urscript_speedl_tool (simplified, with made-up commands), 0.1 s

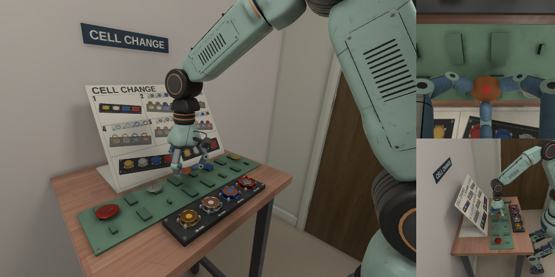R -63 274 511, -1 100 0, -97 -1 -25, 38, tips 0 -27 132, 25 14 132, -21 13 133. Base. Camera 1179, 1 31 95, 100 -3 0

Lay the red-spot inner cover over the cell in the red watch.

speedl(in_tool([0.098, -0.271, -0.011, 0.00, 0.00, 0.00]), a=5)
rq_move(214)
set_thumb([0.000, 0.000, 0.000])
set_index([0.000, 0.000, 0.000])
set_middle([0.000, 0.000, 0.000])
set_base([0.000, 0.000, 0.00])
